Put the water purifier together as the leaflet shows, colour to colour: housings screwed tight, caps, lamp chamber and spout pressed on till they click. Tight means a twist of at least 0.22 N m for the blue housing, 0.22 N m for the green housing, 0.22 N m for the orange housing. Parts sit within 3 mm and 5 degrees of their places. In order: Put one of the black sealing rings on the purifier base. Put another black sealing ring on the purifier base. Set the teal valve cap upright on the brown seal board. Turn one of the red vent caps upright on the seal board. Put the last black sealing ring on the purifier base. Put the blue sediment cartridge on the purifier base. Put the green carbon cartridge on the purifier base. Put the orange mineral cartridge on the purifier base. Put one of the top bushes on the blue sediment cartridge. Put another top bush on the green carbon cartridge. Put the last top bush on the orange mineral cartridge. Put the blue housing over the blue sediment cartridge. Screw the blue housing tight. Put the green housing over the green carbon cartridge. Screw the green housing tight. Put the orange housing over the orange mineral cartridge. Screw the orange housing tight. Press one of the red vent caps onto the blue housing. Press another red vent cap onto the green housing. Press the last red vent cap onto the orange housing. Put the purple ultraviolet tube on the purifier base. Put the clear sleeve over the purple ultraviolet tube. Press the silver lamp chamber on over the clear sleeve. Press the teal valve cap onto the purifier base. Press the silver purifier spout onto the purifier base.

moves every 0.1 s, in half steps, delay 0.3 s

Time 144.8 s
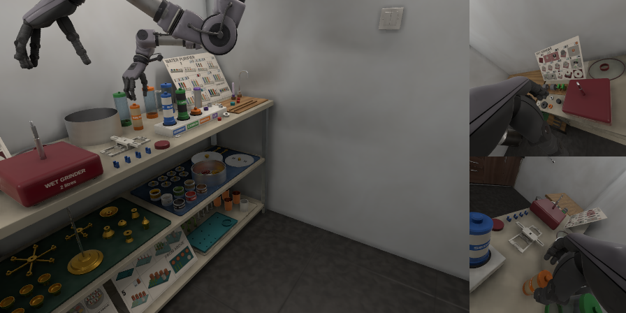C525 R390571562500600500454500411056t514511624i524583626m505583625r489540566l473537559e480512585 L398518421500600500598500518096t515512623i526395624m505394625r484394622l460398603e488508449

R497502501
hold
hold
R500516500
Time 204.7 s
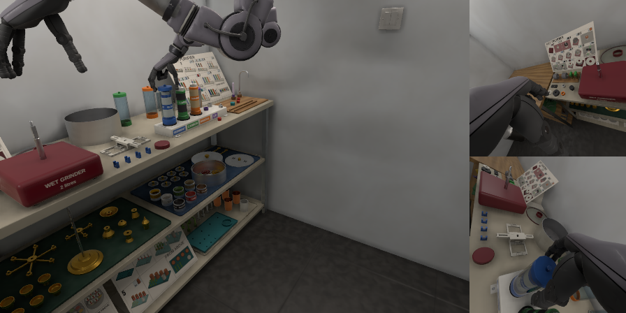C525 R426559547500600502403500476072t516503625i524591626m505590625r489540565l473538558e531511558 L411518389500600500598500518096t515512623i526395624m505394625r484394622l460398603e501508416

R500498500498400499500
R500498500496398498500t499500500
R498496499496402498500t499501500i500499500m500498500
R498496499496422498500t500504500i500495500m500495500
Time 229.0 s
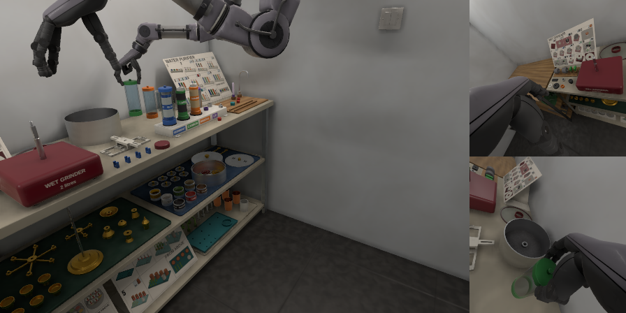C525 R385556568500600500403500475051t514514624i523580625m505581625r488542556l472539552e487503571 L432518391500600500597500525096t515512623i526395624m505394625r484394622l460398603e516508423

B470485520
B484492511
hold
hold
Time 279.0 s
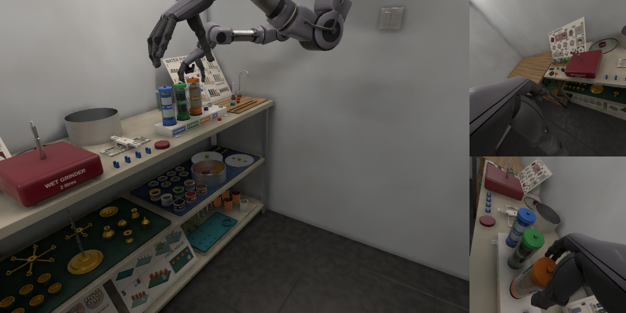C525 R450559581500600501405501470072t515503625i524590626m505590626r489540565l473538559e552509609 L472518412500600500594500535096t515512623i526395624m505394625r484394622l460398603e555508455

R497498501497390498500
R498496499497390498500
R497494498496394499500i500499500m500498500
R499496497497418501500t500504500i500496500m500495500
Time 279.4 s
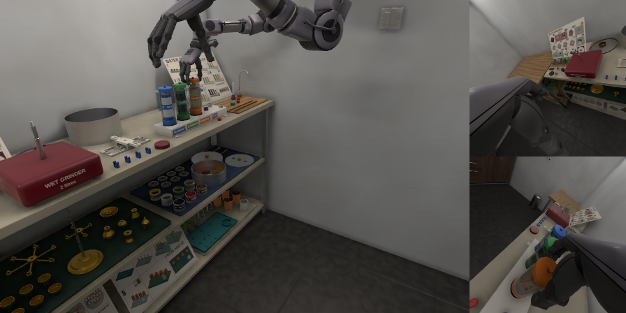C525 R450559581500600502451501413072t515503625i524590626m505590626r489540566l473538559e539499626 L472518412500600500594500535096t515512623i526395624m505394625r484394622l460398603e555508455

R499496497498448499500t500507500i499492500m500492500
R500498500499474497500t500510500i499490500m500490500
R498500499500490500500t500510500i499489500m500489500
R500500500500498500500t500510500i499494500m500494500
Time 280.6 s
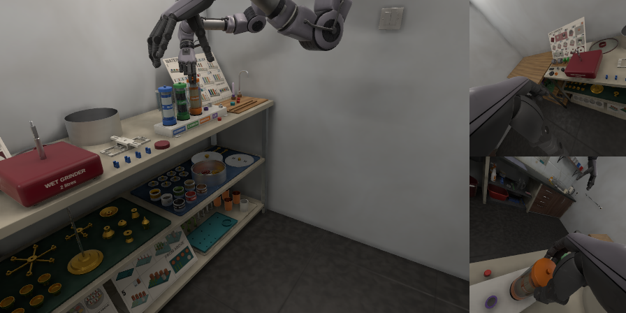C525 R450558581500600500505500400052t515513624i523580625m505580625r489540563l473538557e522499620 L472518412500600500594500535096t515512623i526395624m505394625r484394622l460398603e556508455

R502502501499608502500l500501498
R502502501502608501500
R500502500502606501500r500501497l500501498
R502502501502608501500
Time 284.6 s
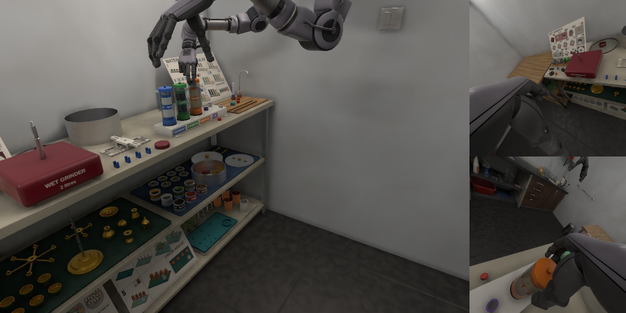C525 R450559581499600500506500400069t515505624i524589625m505589625r489540566l473538559e525498622 L472518412500600500594500535096t515512623i526395624m505394625r484394622l460398603e555508455

Rt500501500i500501500m500501500
Rt500506500i500499500m500500499r500500498l500500499
Rt500512499i500496500m500497499r500500497l500500497
Rt501514499i500494500m500495499
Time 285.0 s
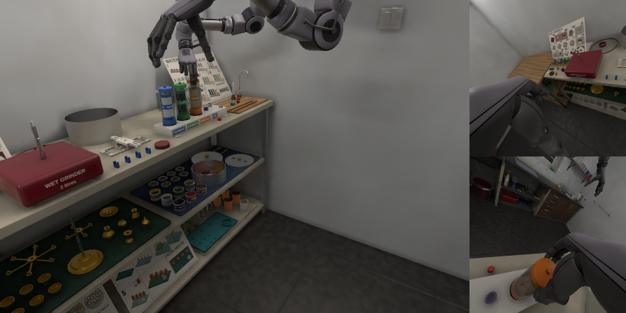C525 R450559581500600500522500402053t515511625i523580626m505580626r489540566l473538559e520500617 L472518412500600500594500535096t515512623i526395624m505394625r484394622l460398603e556508455

R500500500500508500500t501515498i499491499m500492499r500500497
R500500500500522500500r500500497l500500498
R500500500500548500500l500500498
R500502500500580500500t501515498r500500497l500500498
R500502500500600500500l500501498
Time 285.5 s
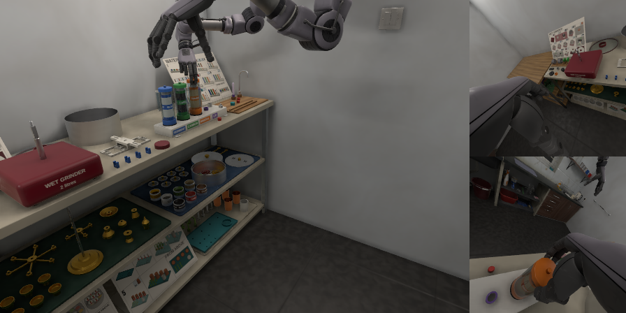C525 R450559581500600500520500402052t515513625i524581626m505580625r489540563l473538556e520500618 L472518412500600500594500535096t515512623i526395624m505394625r484394622l460398603e556508455

R502502501499606502500
R502502501501608503500r500501498l500501498
R500502500501608503500
R500502500502608501500
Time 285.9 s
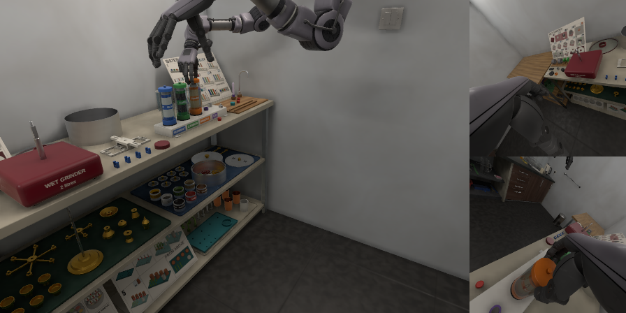C525 R450559581501600501470501405052t515513624i524580625m505580625r489540559l473538554e531498625 L472518412500600500594500535096t515512623i526395624m505394625r484394622l460398603e556508455

R500502500502608501500r500501499l500501499
R500502500502608501500
R500502500502606501500
R500502500503608499500
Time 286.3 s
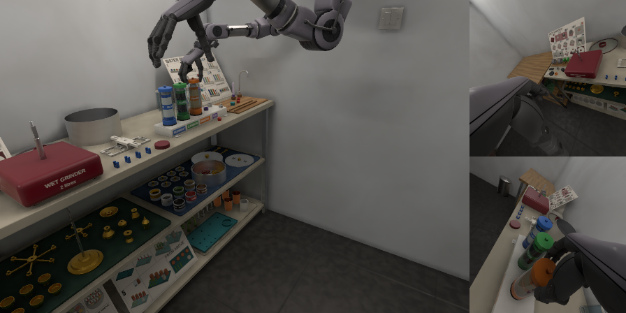C525 R450559581501600500412501452052t515513624i524580625m505580625r488541557l473539552e547504618 L472518412500600500594500535096t515512623i526395624m505394625r484394622l460398603e556508455

R500502500503608499500
R500502500503610499500
R502502501503608499500
R502502501502606497500
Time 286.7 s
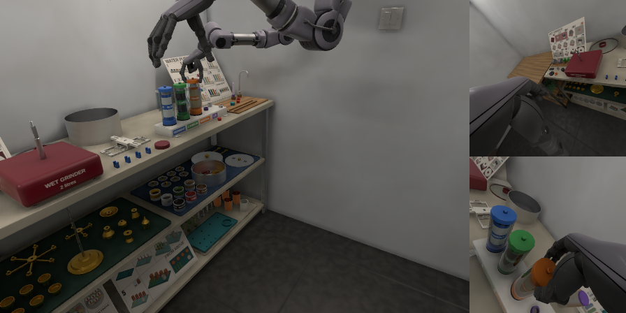C525 R450559581500600498404501527052t515513624i524580625m505580625r488542557l472540551e553513595 L472518412500600500594500535096t515512623i526395624m505394625r484394622l460398603e556508455

R500502500502610497500
R501502498502608497500
R501502498501608498500
R503502499501584498500t501508500i500496500m500497500
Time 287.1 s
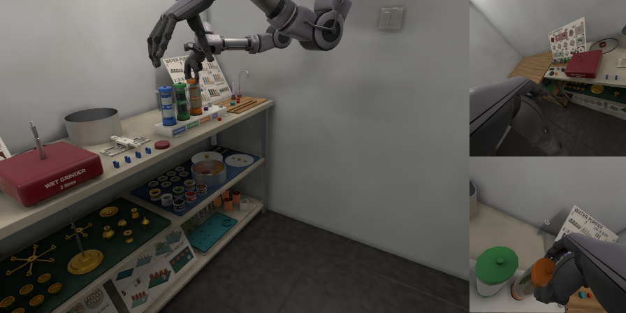C525 R450559581499600499450501587052t515513624i523580625m505580625r488542557l472540551e543515576 L472518412500600500594500535096t515512623i526395624m505394625r484394622l460398603e556508455

R503500499501550496500t501500500i500499500m500499500
R503500499501510496500t501499500i500501500m500501500
R501502498499480497500t500499500
R501502498500452500500i500501500m500501500
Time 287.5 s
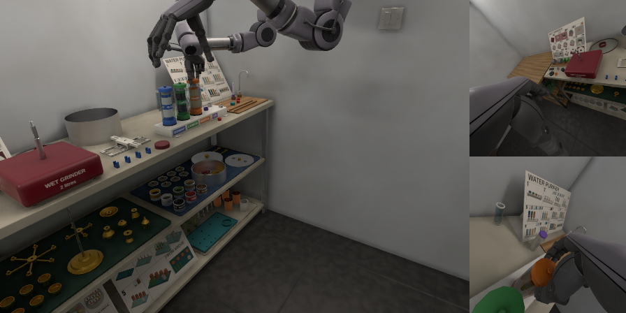C525 R450559581498600500520501598052t514513624i523580625m505580625r488542557l472540551e526513569 L472518412500600500594500535096t515512623i526395624m505394625r484394622l460398603e556508455

R500502500500422500500t499499500i500501500m500501500
R502500501500404500500t500496500i500505500m500505500
R502500501500396500500t500493500i501509500m500509500r500499504l500499504
R500500500499396502500t500493500i501507500r500498506
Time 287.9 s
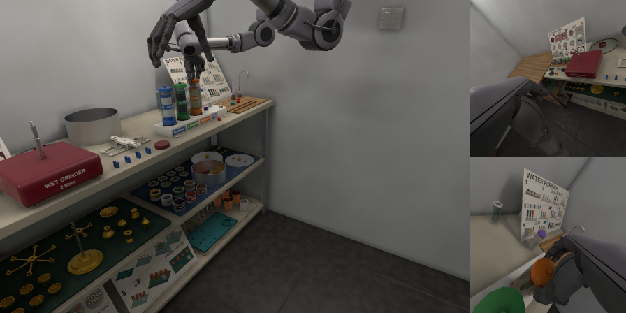C525 R450559581500600500511500599055t515511624i524582625m505581625r488542557l472540551e528513569 L472518412500600500594500535096t515512623i526395624m505394625r484394622l460398603e556508455

R500500500499394502500t500496500r500498507l500499505
R500498500499396502500m500501500r500499505l500499504
R501498503499394502500r500500503l500499504
R499500502499396502500r500500502
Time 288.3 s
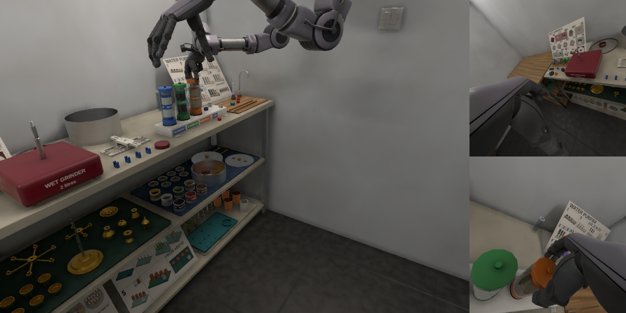C525 R450560581501600500443501582069t515505624i524590625m505589625r488541560l473539554e544516577 L472518412500600500594500535096t515512623i526395624m505394625r484394622l460398603e555508455

R500500500499394502500
R500500500497396501500
R500498500498396499500
R499498502498394499500
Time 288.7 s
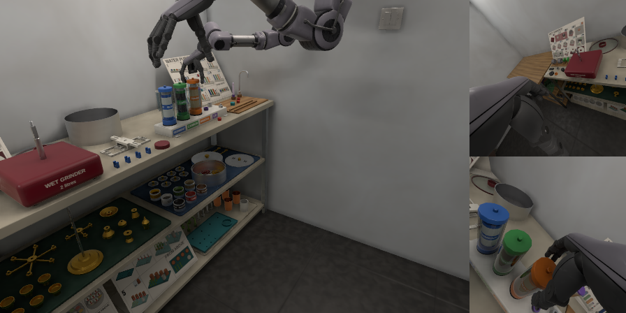C525 R450560581501600501402500522072t515503624i524590625m505590625r489540565l473538559e553513595 L472518412500600500594500535096t515512623i526395624m505394625r484394622l460398603e555508455

R500498500497396498500
R499498502497398498500
R497498501497396498500
R498498499497396498500
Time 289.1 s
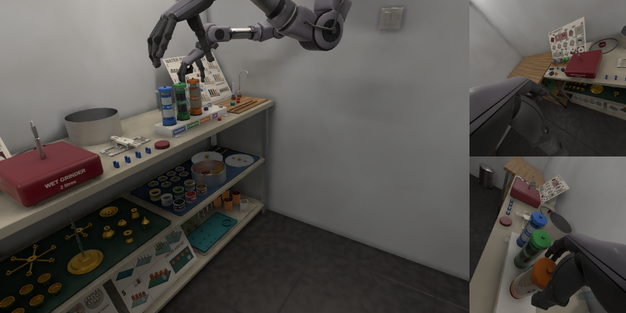C525 R450560581500600502414501448072t515503624i524590625m505590625r489540566l473538559e547505618 L472518412500600500594500535096t515512623i526395624m505394625r484394622l460398603e556508455

R501498498497394498500
R499498497497410498500t500503500i500497500m500496500
R498498499498434499500t500507500i499493500m500492500
R501498498499462497500t500510500i499490500m500489500
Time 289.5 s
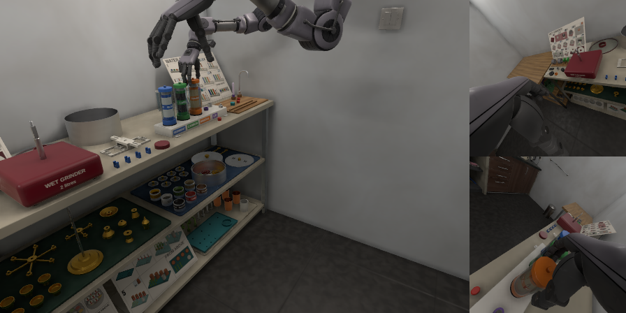C525 R450560582500600501472501404071t515503624i524590625m505589625r489540566l473538559e531498625 L472518412500600500594500535096t515512623i526395624m505394625r484394622l460398603e555508455

R503498499499484497500t500511500i499489500m500489500
Rt500511500i499490500m500495500
Rt500499500i500500499m500499500
Rt500505500i500498500m500497499r500500499
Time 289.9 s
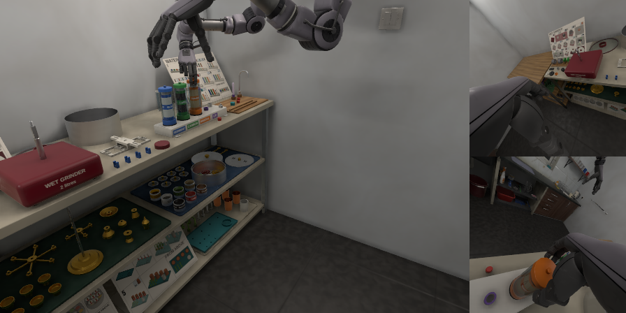C525 R450559581499600500520500402058t515509624i524583625m505582625r489540566l473538559e520500618 L472518412500600500594500535096t515512623i526395624m505394625r484394622l460398603e555508455

Rt501511499i500496499m500494498r500500497l500500498
Rt501515499i499493500m500492498
R499500502t501514498r500500497l500500497
Rt501515498i499492499m500491498r500500497
Rl500500498
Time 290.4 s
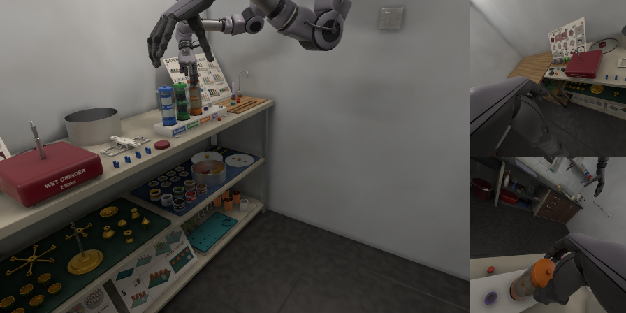C525 R450559581500600500522500403053t515512625i523580625m505580626r489540565l473538559e520500617 L472518412500600500594500535096t515512623i526395624m505394625r484394622l460398603e556508455

Rr500500497l500500498
Rr500501497l500500498
R501500503502502501500
R499500502500516500500r500501498l500501498
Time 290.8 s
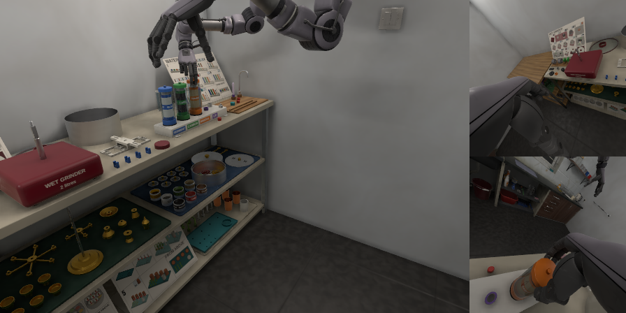C525 R450559581500600500522500403052t515513624i523579625m505580625r489540561l473538556e520500617 L472518412500600500594500535096t515512623i526395624m505394625r484394622l460398603e556508455

R499500502501534498500
R501500503500564500500
R501502503502592501500r500501499l500501498
R501502503502606501500
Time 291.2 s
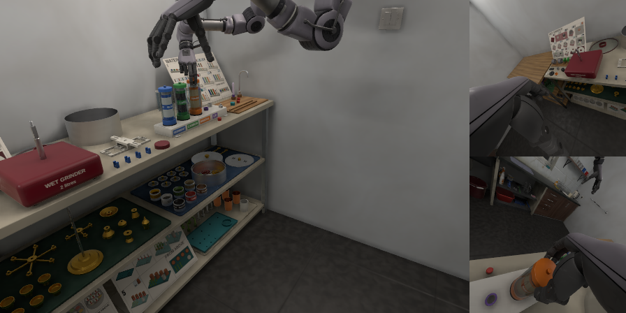C525 R450559581500600500515500401052t515513624i523579625m505580625r488541557l473538553e521499618 L472518412500600500594500535096t515512623i526395624m505394625r484394622l460398603e556508455

R501502503500608500500
R501502503499608502500
R502502501501608503500
R502502501502610501500
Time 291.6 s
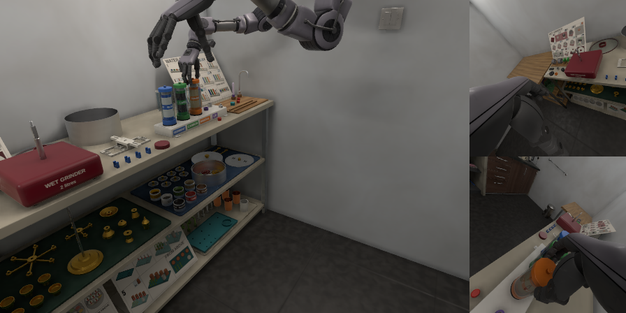C525 R450559581501600501453501412052t515513624i523580625m505580625r488542556l472539551e533498626 L472518412500600500594500535096t515512623i526395624m505394625r484394622l460398603e556508455

R502502501502608501500
R502502501503610499500
R502502501503610499500
R502502501503608499500
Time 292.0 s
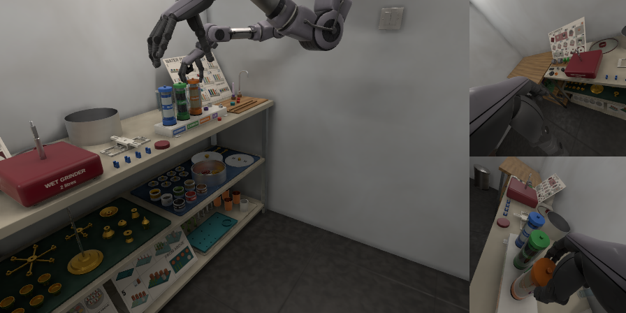C525 R450559581501600499405500470052t515513624i523580625m505580625r488542556l472539551e549506616 L472518412500600500594500535096t515512623i526395624m505394625r484394622l460398603e556508455

R502502501503610499500t499514498r500501499l500501500
R502502501503610499500
R502502501503608499500
R502502501501606498500
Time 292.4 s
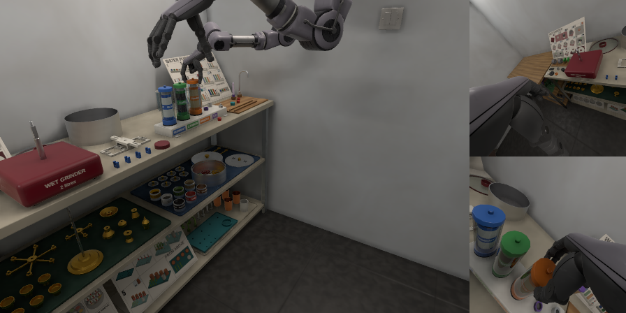C525 R450560581500600499411501545052t516513624i523580625m505579625r488542556l472539551e553514592 L472518412500600500594500535096t515512623i526395624m505394625r484394622l460398603e556508455

R502502501501608498500
R503502499501606498500
R503502499501602498500t501512499i500495500m500494499
R503500499501566498500t500504500i500498500m500498500
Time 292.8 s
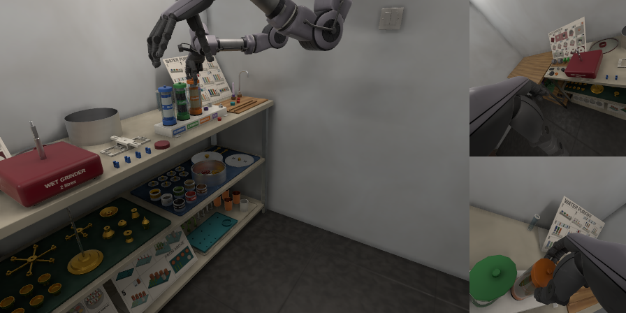C525 R450560581499600499468501595052t514512624i523579625m505579625r488543555l472540551e541515575 L472518412500600500594500535096t515512623i526395624m505394625r484394622l460398603e556508455

R503500499499528497500t500499500i500501500m500501500
R502502501499492497500
R500502500500468500500t500499500i500501500m500501500
R501502498500436500500i500501500m500501500
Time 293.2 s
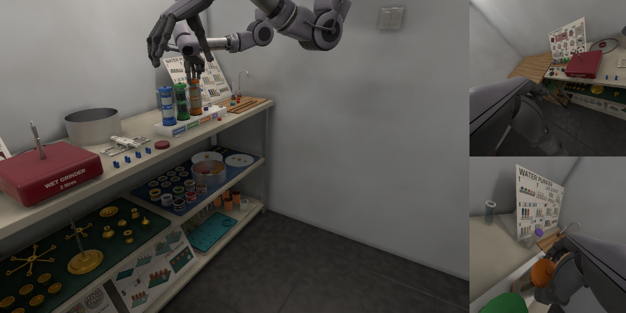C525 R450560581499600500526500596053t514511624i523579625m505579625r488543555l472540551e525512569 L472518412500600500594500535096t515512623i526395624m505394625r484394622l460398603e556508455

R500500500500412500500t500497500i500503500m500503500
R500500500500398500500t500494500i501507500m500508500r500499503l500499502
R500500500499396502500t500493500i501509500m500509500r500497506l500499504
R500500500499394502500t500496500r500498507l500499504
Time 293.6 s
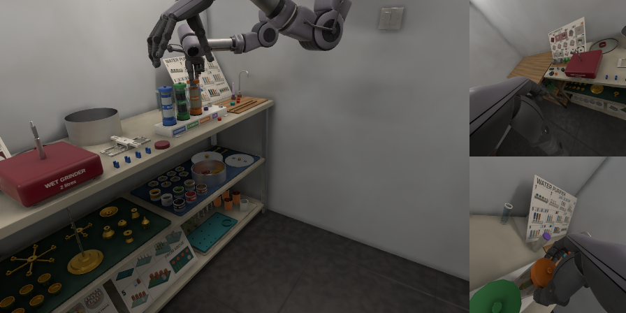C525 R450560581500600500495500600056t514510624i524581625m505581625r488543555l472540551e530513570 L472518412500600500594500535096t515512623i526395624m505394625r484394622l460398603e556508455

R501498503499396502500i500503500r500498506l500499505
R499498502499394502500r500500505l500499504
R499498502499394502500r500500503l500499504
R500498500499396502500
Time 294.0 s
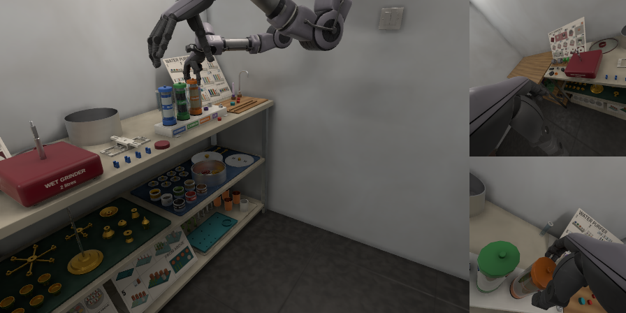C525 R450560581501600500429501571071t514503624i524590625m505590625r489540562l473539555e546516579 L472518412500600500594500535096t515512623i526395624m505394625r484394622l460398603e556508455

R498498499497396501500
R498498499497394501500t501500500
R498496499497396501500
R500496500496398499500
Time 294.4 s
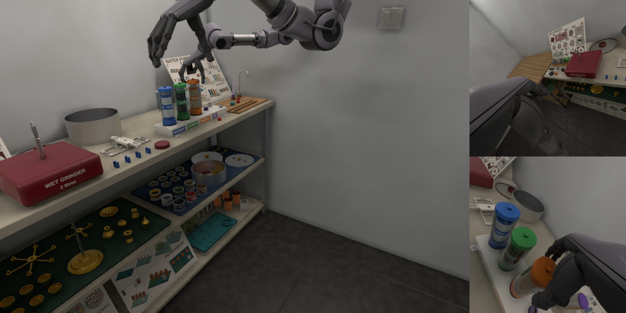C525 R450560581501600501400501503072t514503624i524590625m505590625r489540565l473538559e553512598 L472518412500600500594500535096t515512623i526395624m505394625r484394622l460398603e556508455

R499498502496396499500
R497498501496398499500
R498498499498394499500
R498496499498396499500
